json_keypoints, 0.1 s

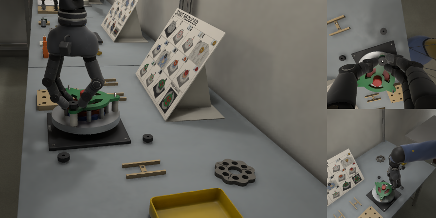R 433 -535 118, 0 0 -100, -78 62 0, 15, tips 0 -20 176, 15 19 178, -15 18 178. Base. Camera 140 -1259 450, 56 72 -41, 81 -58 8
{"arm": {"points": [432.9, -535.2, 238.1, 446.8, -545.7, 118.1, 419.0, -523.6, 118.2], "thumb": [0.0, -19.6, 176.2], "index": [15.2, 19.1, 177.8], "middle": [-15.2, 17.6, 178.0]}, "base": [0.0, 0.0, 0.000]}

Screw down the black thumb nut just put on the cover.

{"arm": {"points": [431.7, -537.1, 238.6, 436.8, -545.5, 118.6, 426.8, -527.2, 118.7], "thumb": [0.0, -10.9, 172.9], "index": [15.2, 13.3, 175.9], "middle": [-15.2, 11.3, 175.5]}, "base": [0.0, 0.1, 0.000]}
